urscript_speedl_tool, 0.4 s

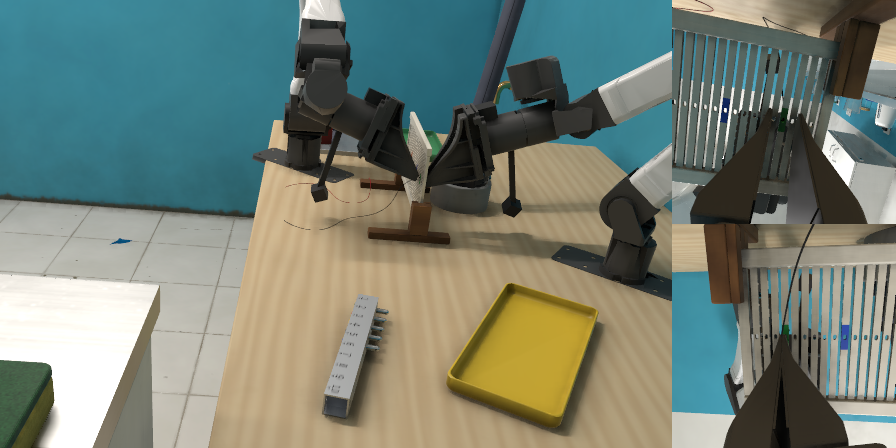R 147 358 997, 95 32 -7, 1 17 98, 0. L 180 363 998, -94 35 -1, 1 -1 -100, 18. Camera 1249, 4 41 91, 100 -9 0

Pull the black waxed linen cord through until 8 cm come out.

speedl(in_tool([0.000, 0.000, 0.000, 0.00, 0.00, 0.00]), a=5) # right
rq_move(255) # right
speedl(in_tool([-0.001, 0.003, 0.001, -0.02, -0.01, 0.00]), a=5) # left
rq_move(255) # left
